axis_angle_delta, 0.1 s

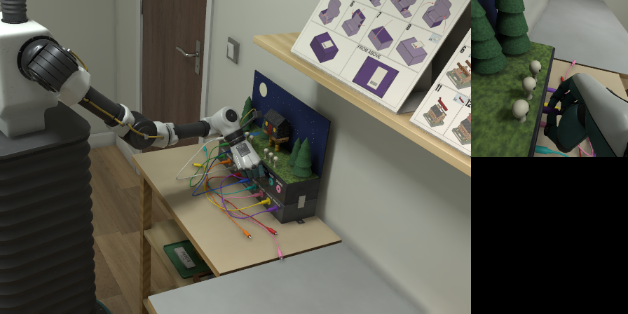R 606 -385 101, 41 -16 -90, -36 -93 0, 0, tips 13 38 105, 19 57 108, 6 45 63, -10 43 56, -21 42 51. Base. Camera -601 -1553 1067, 60 65 -47, 76 -65 8

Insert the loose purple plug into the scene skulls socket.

position: -0.1 0.0 0.0; rotation: 0.25 0.95 -0.18 0.3; thumb: 0.5 0.6 -0.4; index: 0.1 -0.7 -0.5; middle: 0.0 -0.1 0.7; ring: 0.0 -0.2 0.7; little: 0.0 -0.1 0.3
base: 0.0 0.0 0.0
